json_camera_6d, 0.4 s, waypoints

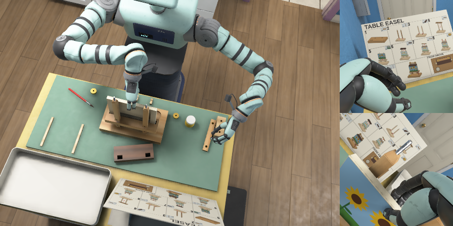R -144 -36 1173, -12 43 89, -13 89 -44, 8, tips 15 31 103, 20 52 106, 5 51 105. L 177 92 1214, -68 35 64, 5 -85 52, 13, tips 13 -26 105, 20 -52 105, 6 -52 105. Base. Camera 1312, 9 -40 -91
{"right": {"position": [-0.144, -0.036, 1.173], "rotation": [0.984, 0.174, 0.049, -0.135, 0.886, -0.443], "gripper": 0.008, "thumb": [0.015, 0.031, 0.103], "index": [0.020, 0.052, 0.106], "middle": [0.005, 0.051, 0.105]}, "left": {"position": [0.177, 0.092, 1.214], "rotation": [-0.727, -0.390, -0.565, 0.054, -0.853, 0.519], "gripper": 0.013, "thumb": [0.013, -0.026, 0.105], "index": [0.020, -0.052, 0.105], "middle": [0.006, -0.052, 0.105]}, "base": [0.000, 0.000, 0.000]}

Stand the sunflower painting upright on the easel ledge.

{"right": {"position": [-0.145, -0.033, 1.176], "rotation": [0.984, 0.173, 0.049, -0.134, 0.887, -0.443], "gripper": 0.009, "thumb": [0.015, 0.030, 0.103], "index": [0.020, 0.054, 0.106], "middle": [0.005, 0.052, 0.104]}, "left": {"position": [0.177, 0.092, 1.214], "rotation": [-0.727, -0.390, -0.565, 0.054, -0.853, 0.519], "gripper": 0.013, "thumb": [0.013, -0.027, 0.104], "index": [0.020, -0.052, 0.105], "middle": [0.006, -0.052, 0.105]}, "base": [0.000, 0.000, 0.000]}
